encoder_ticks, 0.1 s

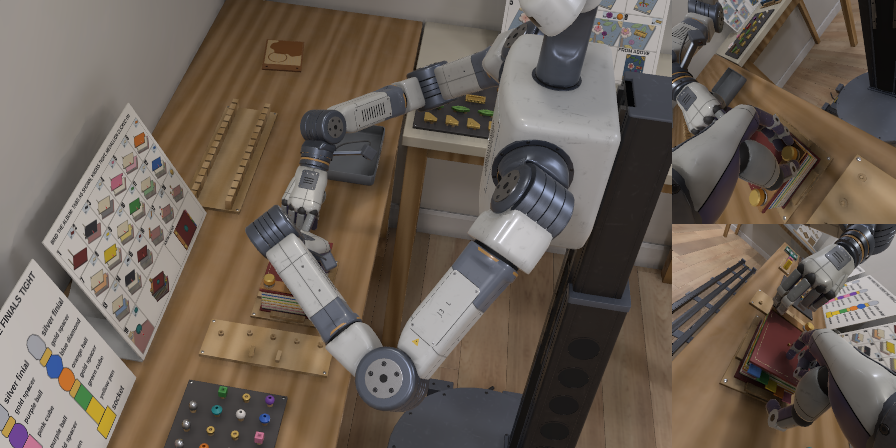R joints 37 36 -56 105 77 -58 -37, 449 -24 70, 1 18 -98, 9 98 18, 41, tips 15 8 117, 15 86 118, 6 43 74, -10 40 66, -21 39 60. L joints 33 37 -40 106 84 -91 -64, 417 124 90, 0 0 -100, 39 92 1, 21, tips 18 -29 124, 24 -64 124, 6 -65 124, -9 -42 56, -22 -42 51. Torso joints 735. Base. Camera 230 1342 1325, 9 -75 -66, -98 -17 6
2473,2456,1413,3247,2923,1393,1626,41,15,8,117,15,86,118,6,43,74,-10,40,66,-21,39,60,2426,2467,1588,3258,3004,1014,1321,21,18,-29,124,24,-64,124,6,-65,124,-9,-42,56,-22,-42,51,735,0,0,2048

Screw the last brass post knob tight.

2473,2456,1413,3247,2924,1393,1625,41,15,9,118,15,86,118,6,43,74,-10,40,66,-21,39,60,2324,2516,1647,3376,2865,1163,1626,23,17,-27,124,24,-66,124,6,-66,124,-10,-42,57,-21,-41,52,735,0,0,2048
